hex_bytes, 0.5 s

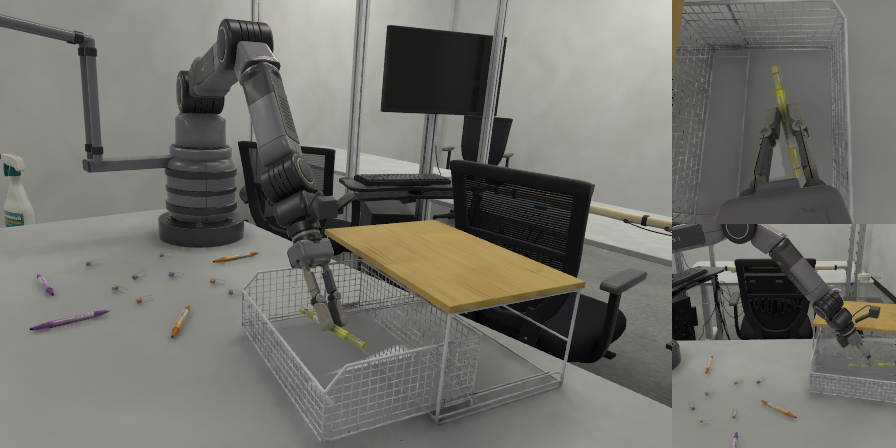R 10 288 604, 35 77 -53, -75 -10 -65, 10. Camera 1128, 1 26 96, 100 -6 0

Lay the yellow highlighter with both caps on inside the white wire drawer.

6FF759A418C8811701FFF
